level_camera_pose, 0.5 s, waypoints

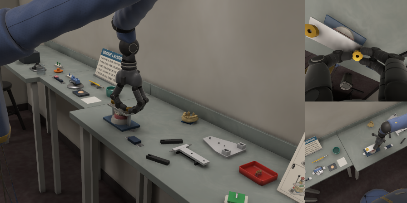R -78 516 1309, 1 100 0, 89 -1 -45, 17, tips 0 -20 157, 15 19 159, -15 19 159. Camera 1413, 1 34 94, 100 -4 0
R481629577501600500589499455017t500500500i500500500m500500500

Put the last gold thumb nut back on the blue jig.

R481629578501600500516500401003t500504499i500495498m500495498
